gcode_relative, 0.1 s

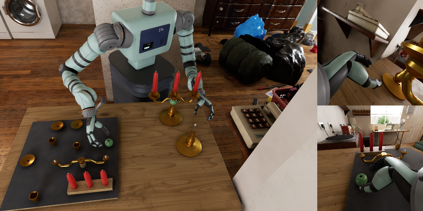R 358 -454 44, 60 38 -70, 53 -85 0, 47, tips 13 11 105, 17 70 106, 3 70 106. L 515 -4 66, 45 -84 -30, -88 -47 0, 52, tips 13 -7 105, 18 -72 105, 4 -72 105. Base. Camera 884 -623 790, -53 47 -71, 61 79 7

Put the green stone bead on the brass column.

T1 G91 G1 X3.9 Y2.7 Z-4.3 A0.0 B0.0 C0.0 S45.6
T1 M100 (thumb) 0.2 -3.8 0.0
